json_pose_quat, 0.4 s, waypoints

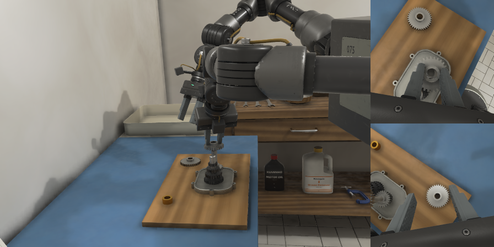R 498 -413 173, 42 27 -87, 53 -85 0, 54. L 435 -262 142, 3 -52 -85, -100 -7 0, 25. Camera 572 786 511, -5 -96 -28, -99 8 -8
{"right": {"position": [0.498, -0.413, 0.173], "rotation": [0.072, -0.929, -0.267, -0.247], "gripper": 0.054}, "left": {"position": [0.435, -0.262, 0.142], "rotation": [0.184, 0.703, -0.658, 0.197], "gripper": 0.025}}

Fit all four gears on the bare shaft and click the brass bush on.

{"right": {"position": [0.498, -0.413, 0.172], "rotation": [0.071, -0.929, -0.265, -0.248]}, "left": {"position": [0.435, -0.265, 0.138], "rotation": [0.185, 0.701, -0.660, 0.197], "gripper": 0.000}}
